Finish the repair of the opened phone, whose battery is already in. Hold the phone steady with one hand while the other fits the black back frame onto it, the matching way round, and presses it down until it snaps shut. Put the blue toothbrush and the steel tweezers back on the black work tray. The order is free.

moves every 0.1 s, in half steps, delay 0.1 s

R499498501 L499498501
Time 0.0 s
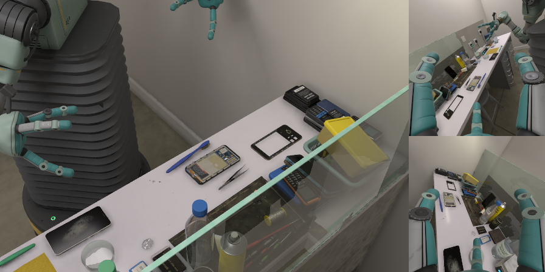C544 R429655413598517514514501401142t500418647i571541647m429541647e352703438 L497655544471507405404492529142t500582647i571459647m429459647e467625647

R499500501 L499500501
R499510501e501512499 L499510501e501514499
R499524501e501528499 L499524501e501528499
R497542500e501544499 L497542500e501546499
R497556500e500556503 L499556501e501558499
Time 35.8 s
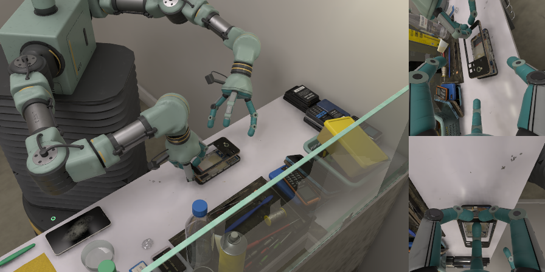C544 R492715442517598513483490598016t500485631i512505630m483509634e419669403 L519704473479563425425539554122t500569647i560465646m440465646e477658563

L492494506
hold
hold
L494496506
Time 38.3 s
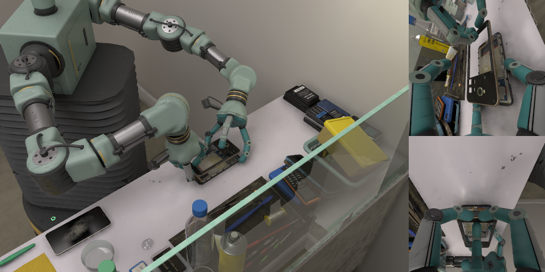C544 R492715442517598513483490598016t500485631i512505630m483509634e420669403 L515715459476542413422545543104t500562647i550471647m449470647e474678554

R499498501 Lt500499500m501502500
R500508503501500496500 Li501500500
R503518503504500493500
R503526503504500490500
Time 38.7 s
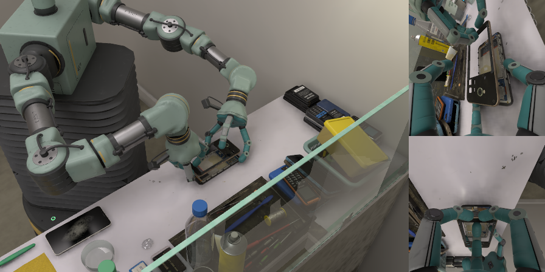C544 R492716442517598513483490598016t500485631i512505630m483509634e419669403 L515715459476542413422545544102t500562646i549472647m450470646e474678554

R503526503504500490500 Lt500501500
R502524504 Lm500501500
R502520504
R500516503
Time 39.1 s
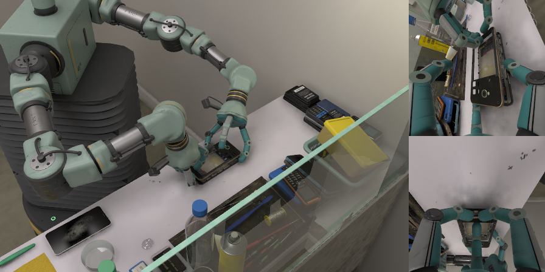C544 R492720442522596515483488598016t500485631i512505630m483509634e417672402 L515715459476542413422545544102t500562646i549472647m450470646e474678554

R500512503
Rt500499500i499501500m505498497 Li501499500
Rt500496501i503504501m501500498
Rt500495501i506505502m499501499
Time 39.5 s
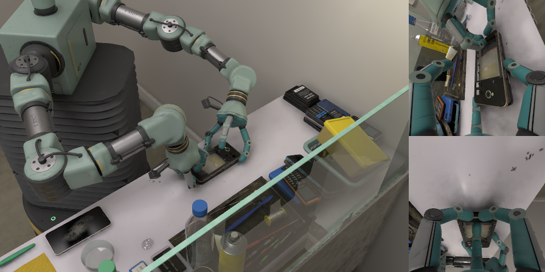C544 R493722442522596516483488598016t500484631i512505631m483509634e417673402 L515715459476542413422545544103t500562646i550471647m450470646e474678554

Rt500495501i507505502m498501499
Rt500497501i505504502
Ri502502501
hold
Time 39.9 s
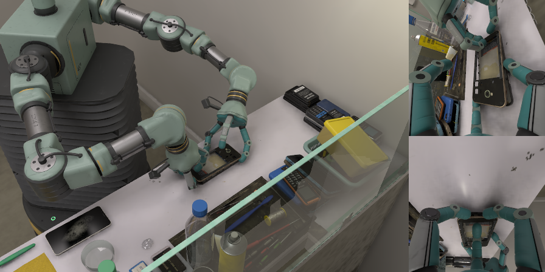C544 R493722442522596516483488598026t500479632i518510633m482510633e417673402 L515715459476542413422545544103t500562646i550471647m450470646e474678554

R499494501
R500484503
R502474504500502500500t500496500i503501500m497502500
R503466506500512506500t500489501i511506502m489506502
R506466508502526510500t500486506i516509510m484509510
